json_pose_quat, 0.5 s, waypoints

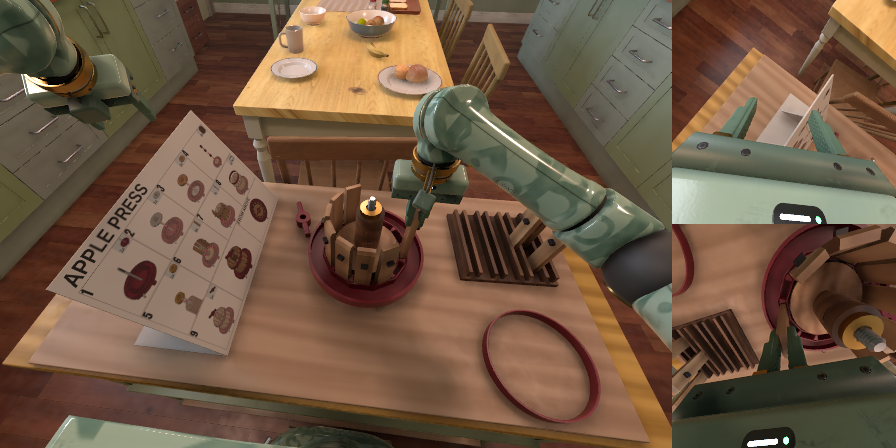R 513 -100 185, -1 0 -100, 2 100 0, 11. L 557 424 334, 52 24 -82, 43 -90 1, 72. Base. Head 7 52. Camera 161 9 597, 62 7 -78, 12 -99 0
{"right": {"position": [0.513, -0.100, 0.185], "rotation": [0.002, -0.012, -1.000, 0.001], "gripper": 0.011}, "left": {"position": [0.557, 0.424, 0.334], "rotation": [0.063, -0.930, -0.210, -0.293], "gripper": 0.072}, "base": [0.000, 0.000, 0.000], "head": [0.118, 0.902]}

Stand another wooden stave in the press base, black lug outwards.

{"right": {"position": [0.514, -0.100, 0.164], "gripper": 0.000}}
